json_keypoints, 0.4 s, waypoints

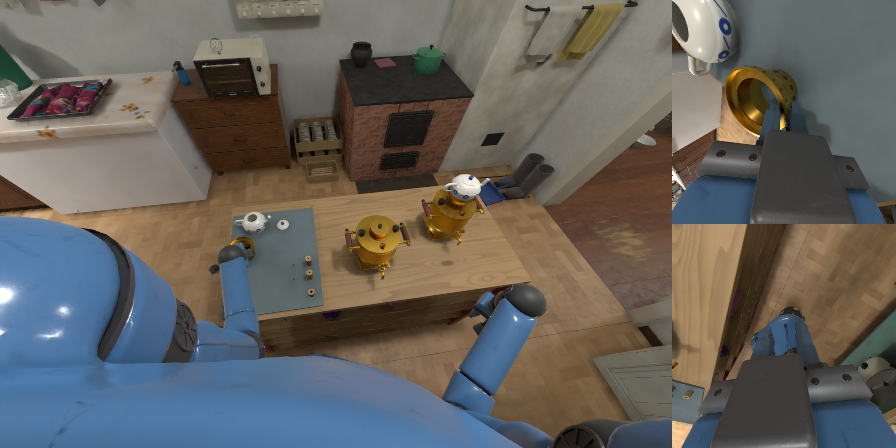R 385 -364 170, 7 -4 -100, -52 -85 -1, 32. L 439 489 59, 38 29 -88, -71 -53 -47, 14. Base. Head 14 56. Camera 100 18 947, 55 14 -83, 25 -97 0
{"right": {"points": [376.5, -360.1, 289.3, 398.2, -342.1, 169.8, 371.1, -386.5, 169.5]}, "left": {"points": [393.8, 454.3, 164.7, 426.8, 479.9, 50.9, 451.2, 498.0, 67.2]}, "base": [0.0, 0.0, 0.000], "head": [0.251, 0.971]}

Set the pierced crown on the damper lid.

{"right": {"points": [376.6, -360.3, 289.2, 398.4, -342.3, 169.7, 371.3, -386.7, 169.4]}, "left": {"points": [393.0, 454.0, 175.2, 431.4, 483.6, 64.9, 445.5, 494.1, 74.5]}, "base": [0.1, 0.1, 0.000]}
